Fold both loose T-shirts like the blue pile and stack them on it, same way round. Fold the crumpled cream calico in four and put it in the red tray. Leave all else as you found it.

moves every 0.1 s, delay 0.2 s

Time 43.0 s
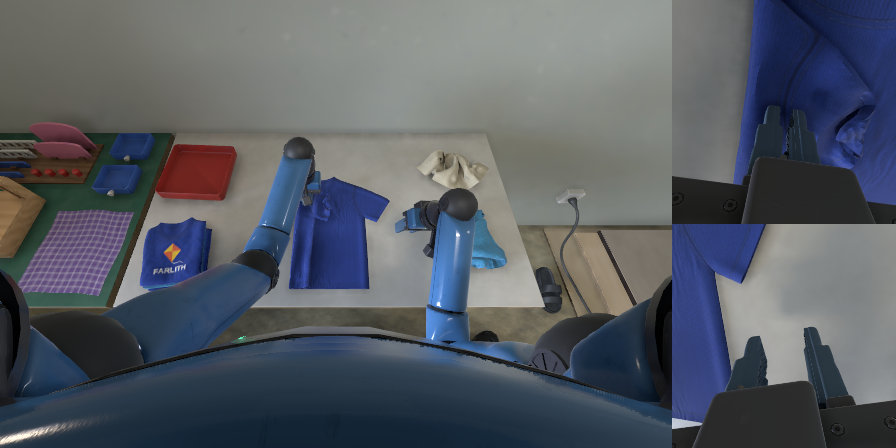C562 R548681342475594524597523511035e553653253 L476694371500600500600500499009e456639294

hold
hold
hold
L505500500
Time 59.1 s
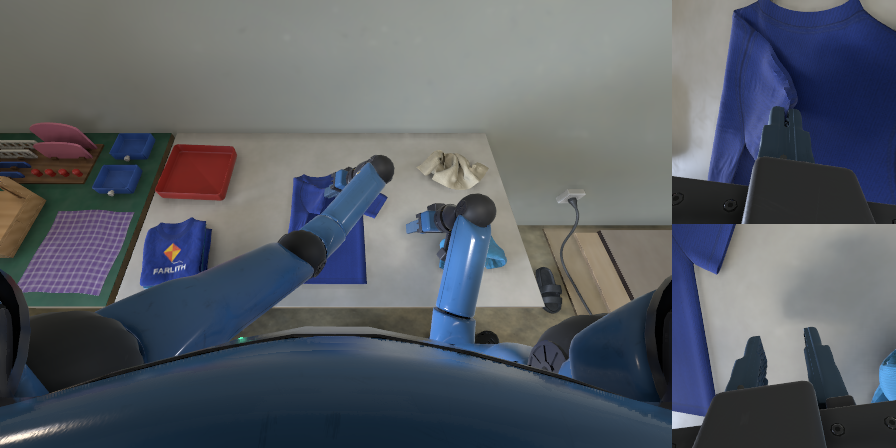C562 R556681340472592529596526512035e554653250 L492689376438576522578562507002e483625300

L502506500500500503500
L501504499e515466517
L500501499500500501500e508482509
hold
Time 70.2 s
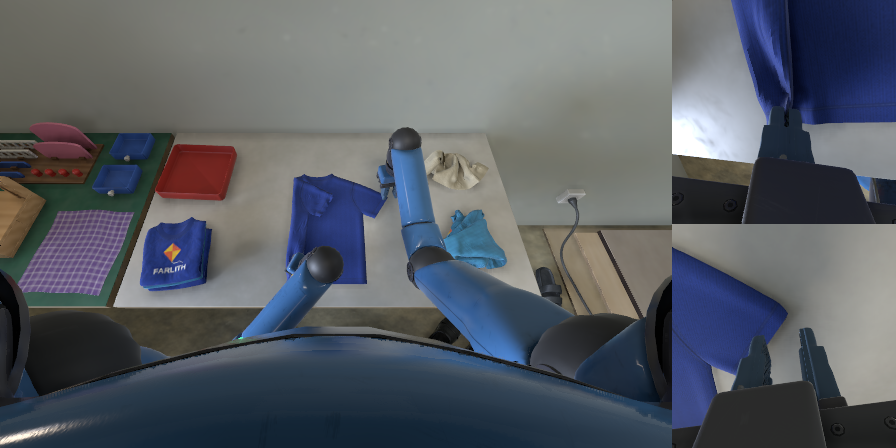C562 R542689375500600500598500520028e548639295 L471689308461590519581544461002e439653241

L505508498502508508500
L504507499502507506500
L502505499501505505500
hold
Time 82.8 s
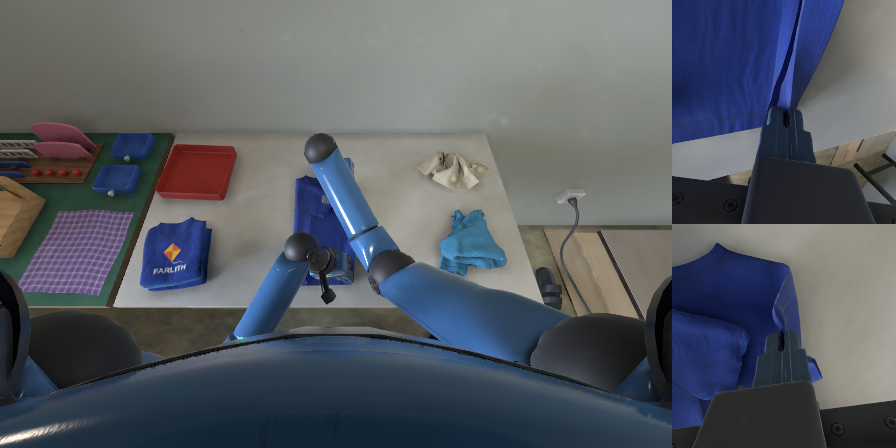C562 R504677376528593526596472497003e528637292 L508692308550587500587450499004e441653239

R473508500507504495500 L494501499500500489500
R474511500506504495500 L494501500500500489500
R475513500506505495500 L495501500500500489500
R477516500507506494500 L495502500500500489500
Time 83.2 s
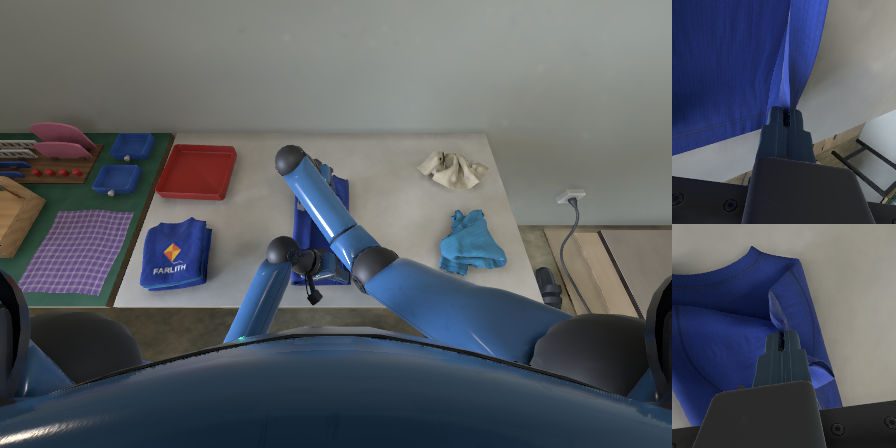C562 R492680376537587532593466487003e519633293 L505692308563578500578437499004e440652234

R482518500507505495500 L496502500500500492500
R485519500507505495500 L497502500500500495500
R490516500505504496500 L498502500
R494509500504502498500 L499501500500500499500
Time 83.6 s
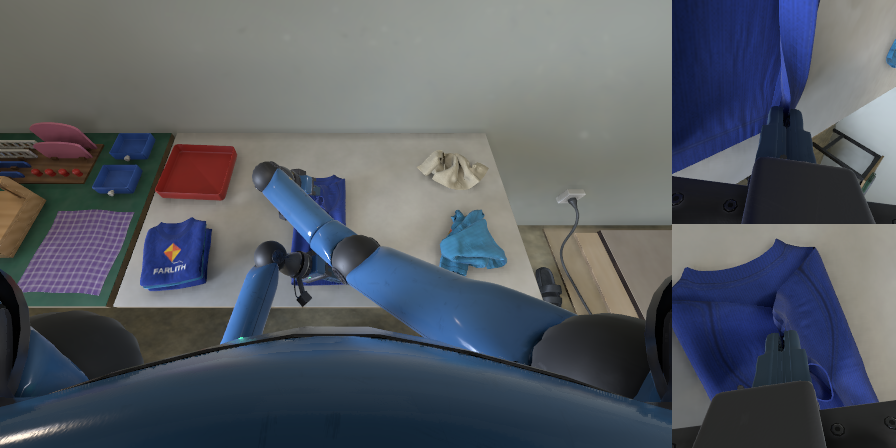C562 R483687376547580537588460476003e509625295 L503693308573568500568427499004e441652231

R497507500503501499500
R498507500503501500500e482469514 L500501499
R499504499502501500500e481458517
R500501498e488473511
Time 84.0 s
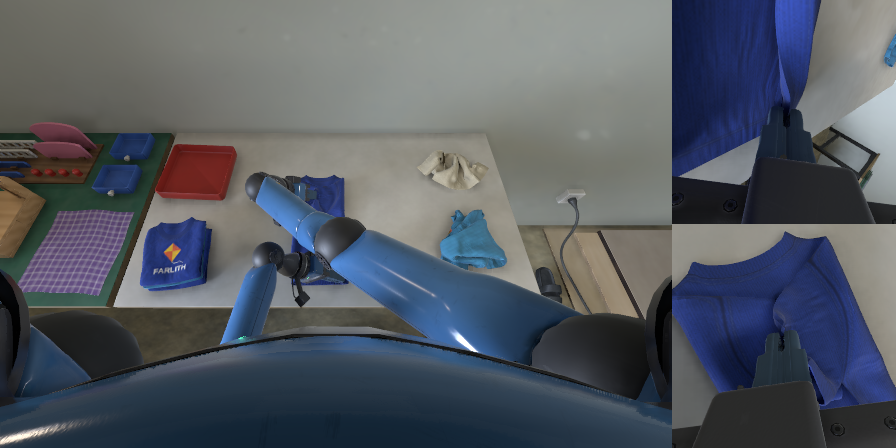C562 R480692377551576541586458470003e501615300 L503694308574567500567426499004e441652230

R500501498e496492504
Re499499501
hold
hold
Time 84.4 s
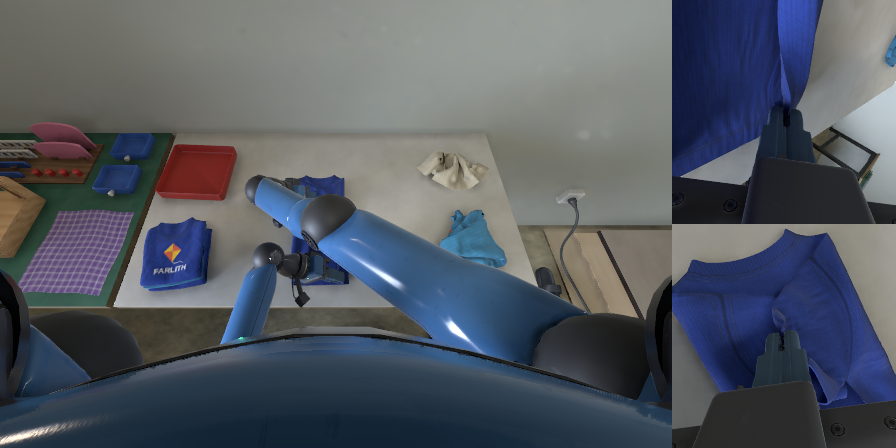C562 R480692376551575541585459469003e496604304 L503694308574567499567426499004e441652230

hold
hold
hold
hold
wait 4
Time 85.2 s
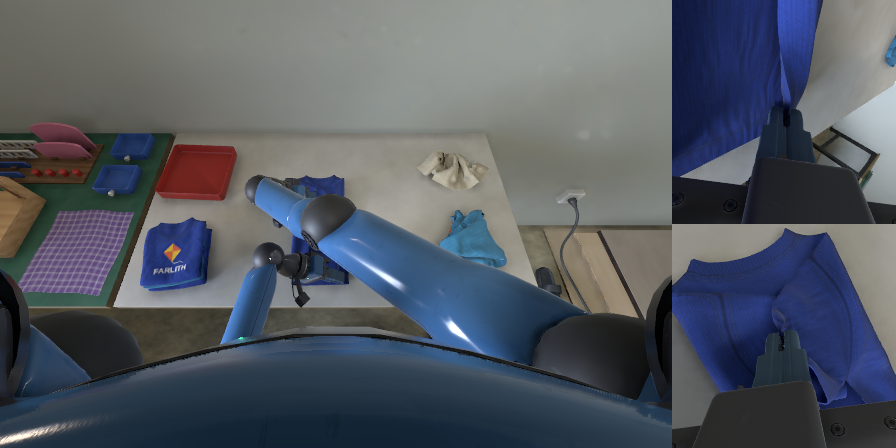C562 R480692376551575541586459469003e496604304 L503694308574567499567426499004e441652230

hold
hold
hold
hold
hold
R500500500500500500515 L500500500500500500512
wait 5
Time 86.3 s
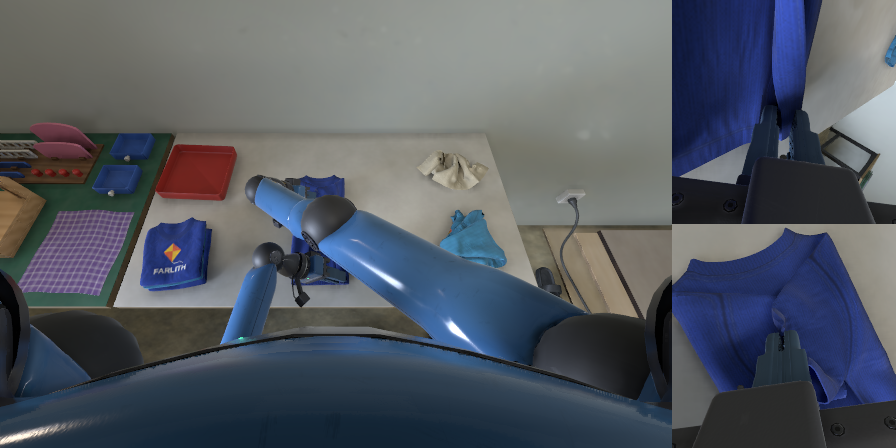C562 R480693376551575541586459469003e496604304 L503694308574567499567426499015e441652230

hold
hold
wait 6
R497498499 L496498500
R493496497 L492496500
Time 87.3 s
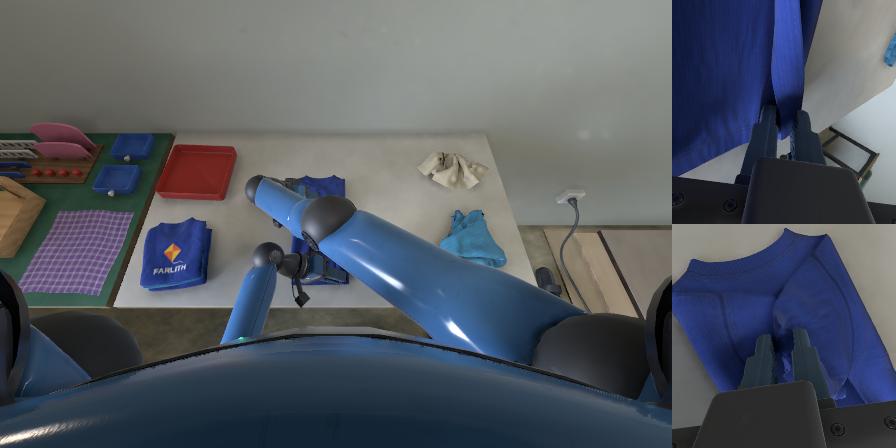C562 R480693376551575541586459469018e496604304 L503694308574567499567426499015e441652230

R489494494e500516490 L488494500
R487492492e501521487 L484493500
R489491491e502520487 L483493500
R491490491e504519487 L484493500
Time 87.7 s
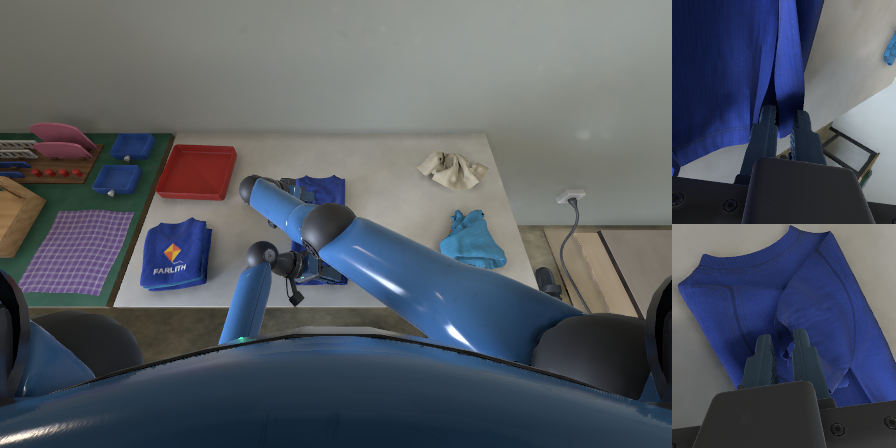C562 R477691374551575541585459469018e496607302 L499692308574567499567426499016e442652229

R494490490e506522486 L486492500
R497488490 L487490500
R499485489 L489488500
R499484488 L491487500
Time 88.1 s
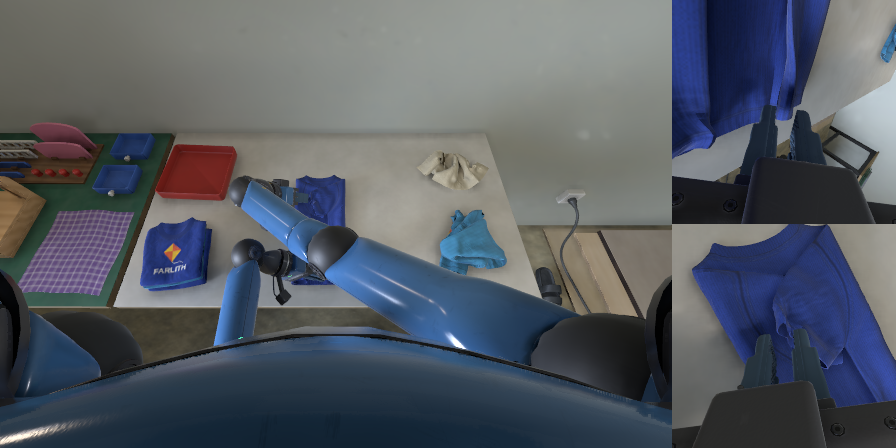C562 R473686370551575541586459469018e498616296 L492688308574567500567426499016e444652228

R499486490 L494489500
R500490493 L496492500
R500494497 L498495500
hold
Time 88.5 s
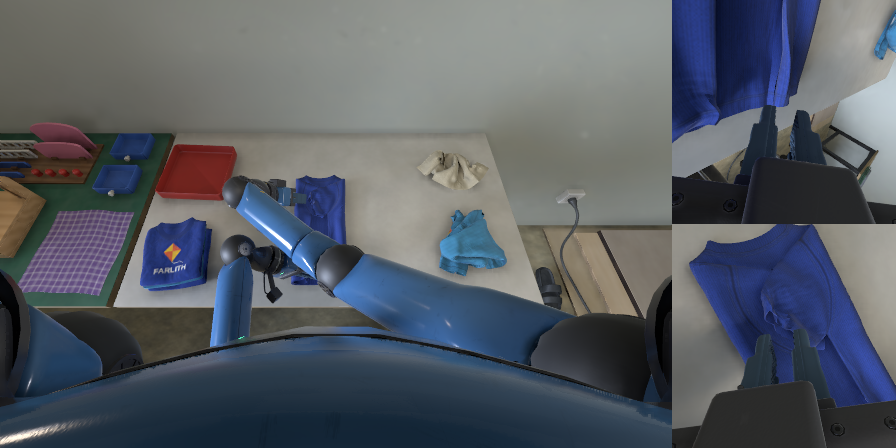C562 R472680366551576541586459469018e502624290 L488683308574567500567426499016e445652229

R500500500500501500500
hold
hold
R505499500499498500500 L498500500502502502500
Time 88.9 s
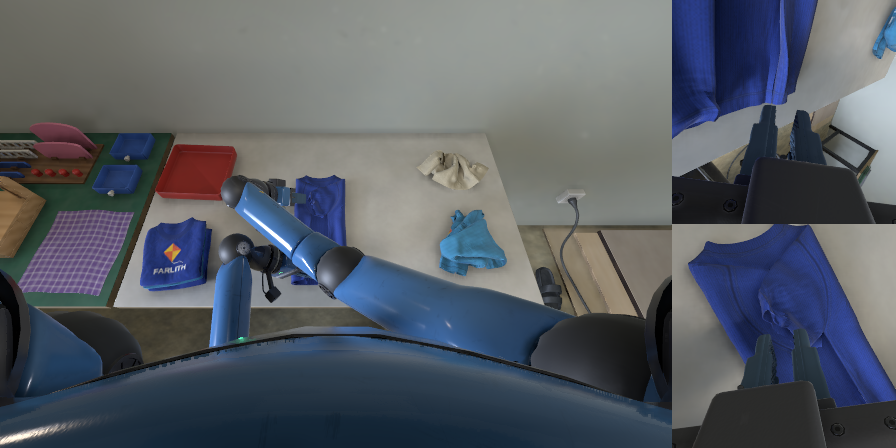C562 R472679365551575541585459468018e502624289 L488683308574567499567426499016e445652229

R511499499498495501503 L495500501504504505504
R517499497497492502500 L492500501507505507500
R521498496496489503505 L490499501509506509506
R522498495495489503500 L489499501510507510500
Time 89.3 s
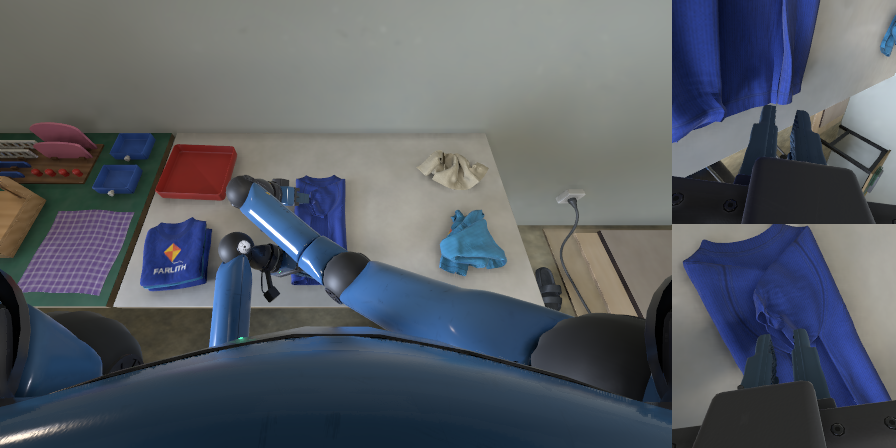C562 R476679365549577542587459474018e505628288 L486683308571571500570429494016e445652229

R522498494495489503504 L489500501511507510505
R520498492495489503500 L488500501510507510500
R519498491495489503500 L489500501510507510503
R518499491496489503500 L490500502510507510500
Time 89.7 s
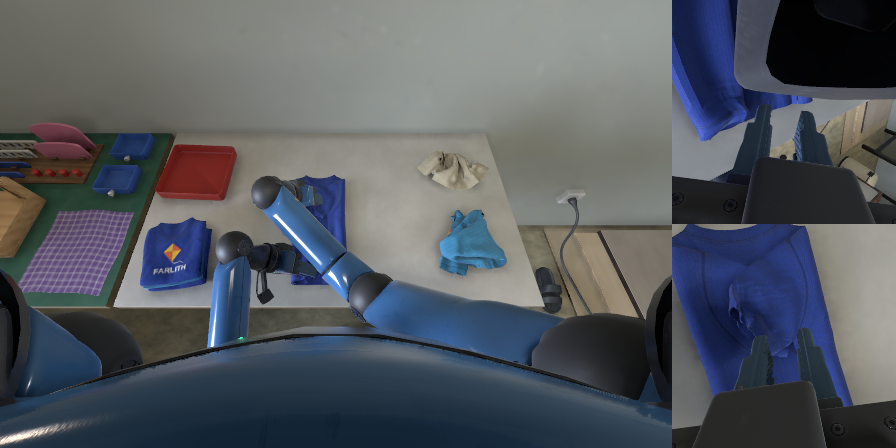C562 R485678363537582543592463492024e517638281 L481683309560580505578443476023e444651228

R518500491496489503504 L490500502510507510500
R516500490495489503500 L490500502510507510500
R515500489495489502500 L491500501510507510504
R514500488495489502500 L492500501510507510500
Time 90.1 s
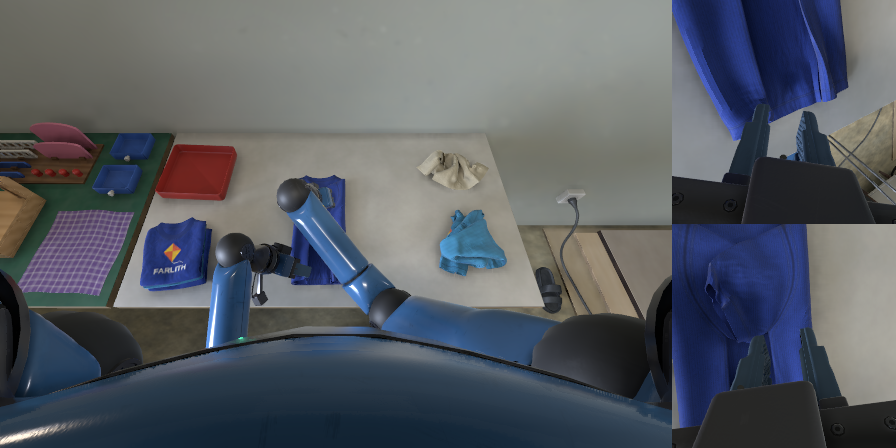C562 R493678358525587543594467511028e527645275 L476683310548587512582460459026e444651226

R514500488495489503500 L492500501510508510500
R513500487495487501500 L493500500507509509500
R513501485495486499503 L493501499503511508500
R513501483495486499500 L493501499502512508500
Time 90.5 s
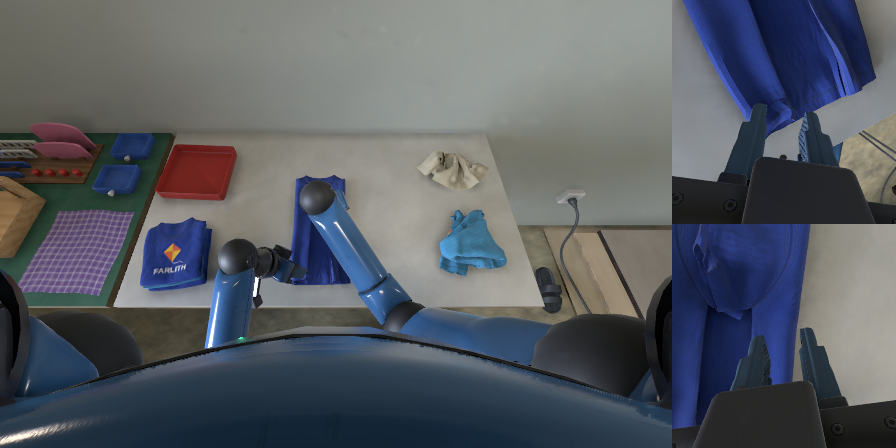C562 R499677353514591540591473530028e535649269 L473683310537591520581480445030e442650222

R513502481495485499500 L493501499503512509500
R512502479495485499500 L493500498503512509500
R512502477494485499500 L493500498502512508500
R511502477494485499500 L494501498502512508500
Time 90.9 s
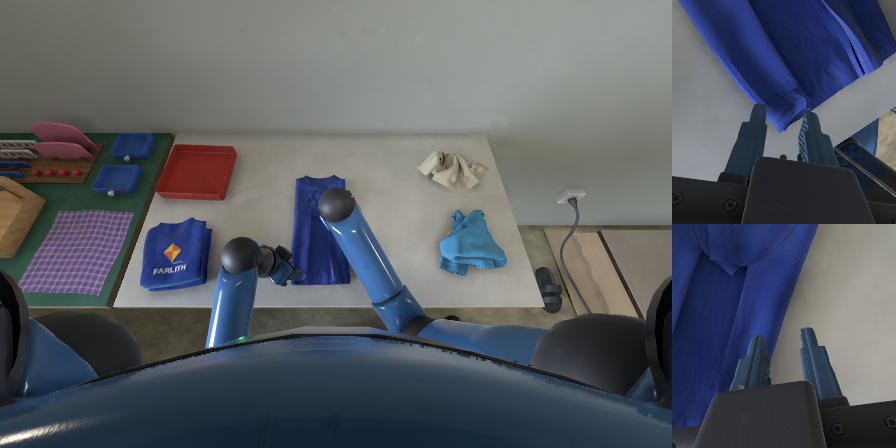C562 R504678345507593535581474552031e541651263 L469683309528594518571492430030e441650223

R510502477495486499500 L494501499503512508500
R508502477495486499500 L495501499503512509500
R506502477494485499500 L496501498502512509500
R504503478494485499500 L496501499502512508500
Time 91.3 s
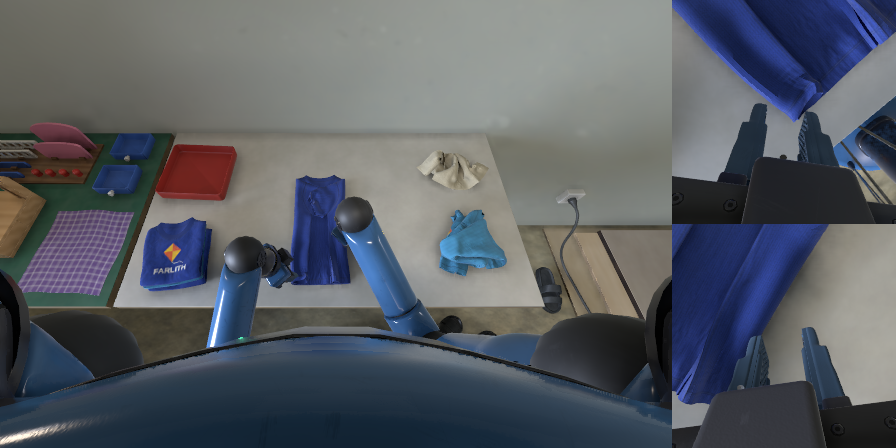C562 R509679335501596528567478571031e546653256 L467683309519597517557503418030e440650224

R502503479495485499500 L497501500501512507500
R501503480495486498500 L500501499499512506500
R499504481494486498500 L501502499497513505500
R498505482494485498500 L502503499496513504500
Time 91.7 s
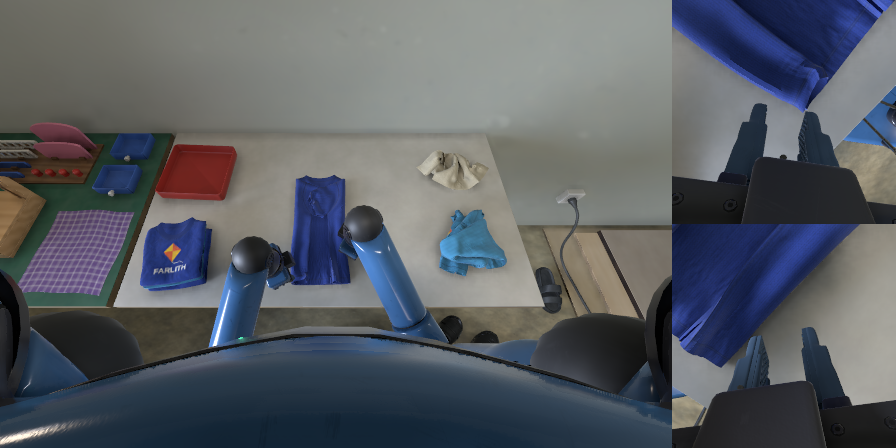C562 R511680325497598520549484586031e550653250 L465684309511598516540511409030e439651225

R497506481494485497500 L503502499496512504500
R496506481495486497500 L505503499495512504500
R495506482496486498500 L506503499495512504500
R494507483496486499500 L506503499497512504500
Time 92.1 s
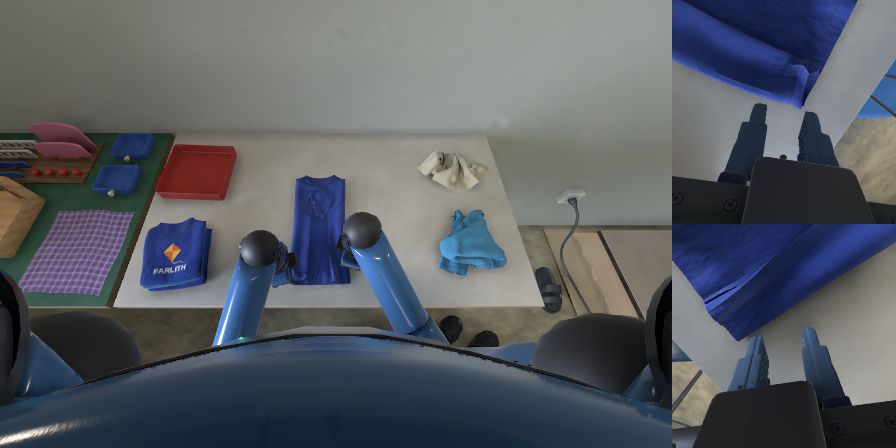C562 R509683317497599511527490596031e551653248 L467685308507599509521507403030e439652230

R493507483497486499500 L507503500498511503500
R493506487498488499500 L506503500499509502500
R494504491498492500500 L504502500499507502500
R497502495499496500500 L503501500
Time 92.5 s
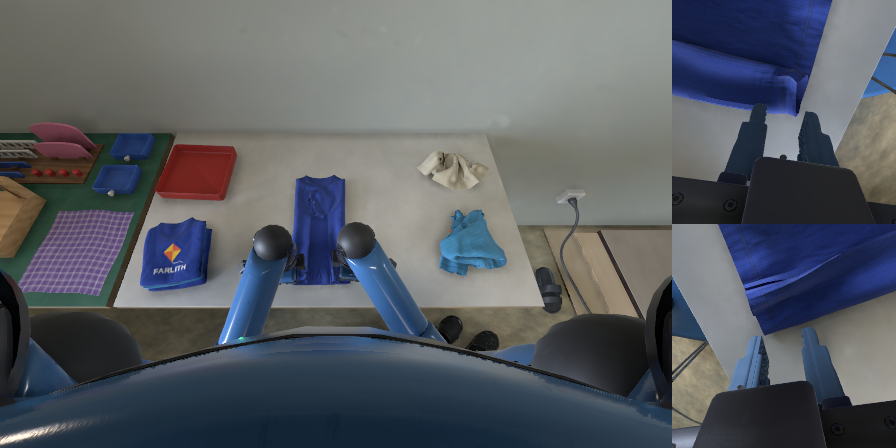C562 R507686309498600506506494600031e553653245 L469687308502600503504503400030e440653235

L501500500500501500500
L500500500
hold
hold
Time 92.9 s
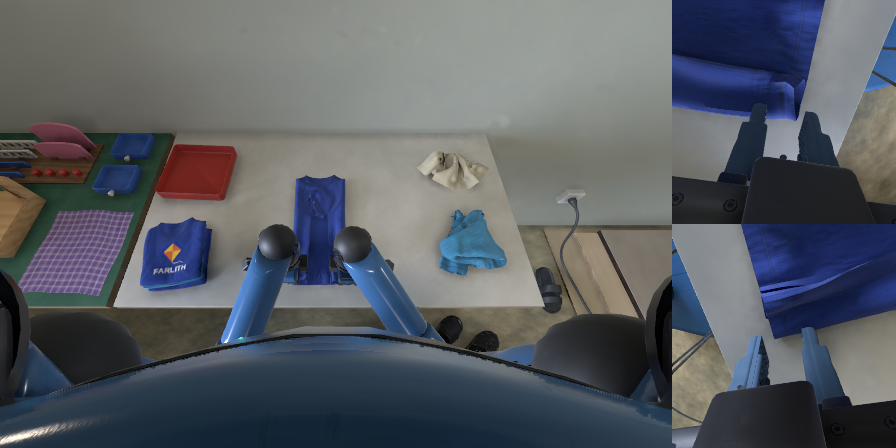C562 R506687308498600505501495600031e553653245 L470687308501600503499503400030e440653236

R499502501 L500502501
R498505502499500500500 L500504501
R497508503498500499500 L499507501499500500500
R497510503498500499500 L499509502498499501500
R498511502498500499500 L500510502
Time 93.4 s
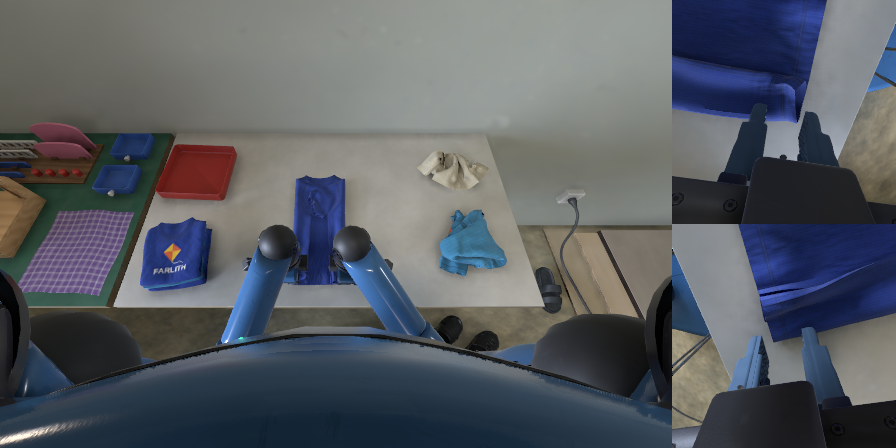C562 R505688308498600503501497600031e553653245 L470689308501600503499503400030e440653236

R499511501498500499500 L500511500499500500500
R499511500 L500511499
R500511499499500500500 L500511500
R500510499 L500509500
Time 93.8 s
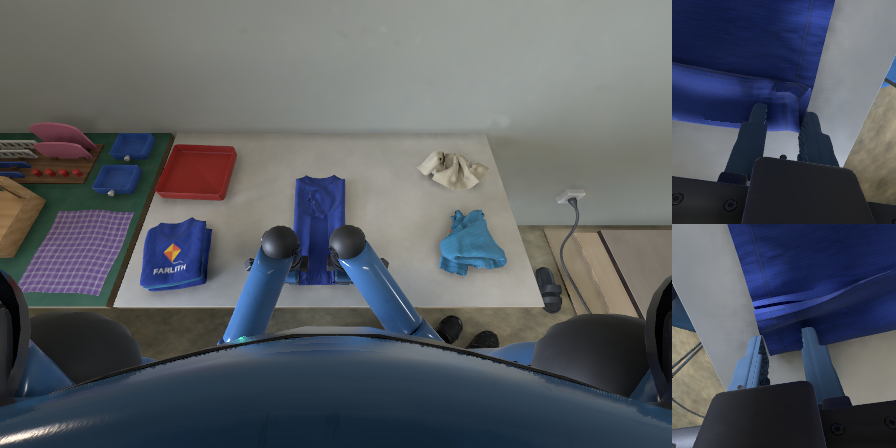C562 R504693309500600500501500600031e552653247 L470693309501600500499500400030e441653236

R500507500 L500507500
R500503500
L500502500500500501503
L500502500
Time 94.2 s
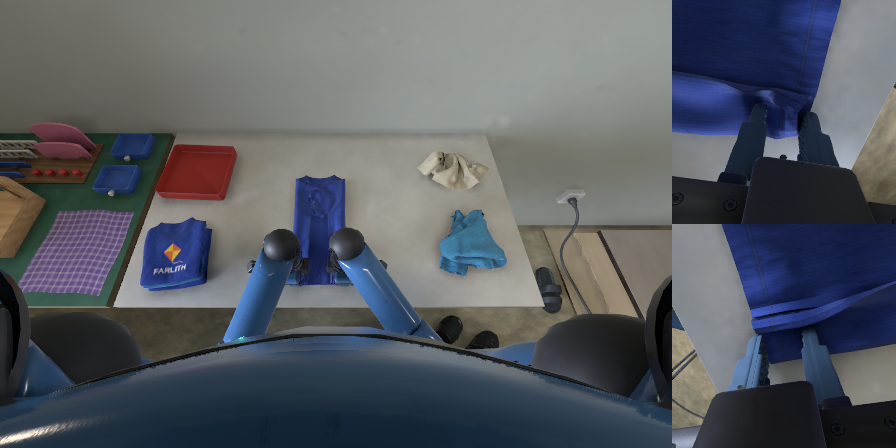C562 R504696309499600500501500600031e552653247 L470697309501600500499500400030e440653236

hold
hold
hold
L500502500500500500497
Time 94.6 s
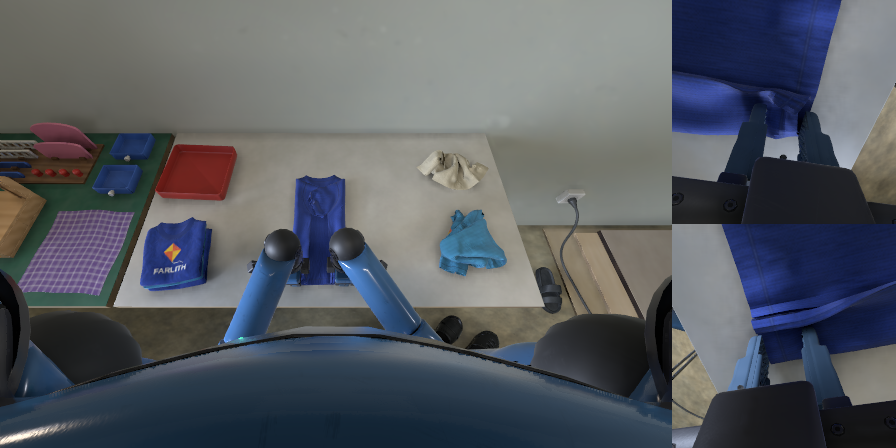C562 R504696309499600500501500600031e552653247 L470697309500600501499501400032e440653236

hold
hold
R500502500500500500497
L500502500499500500497
hold
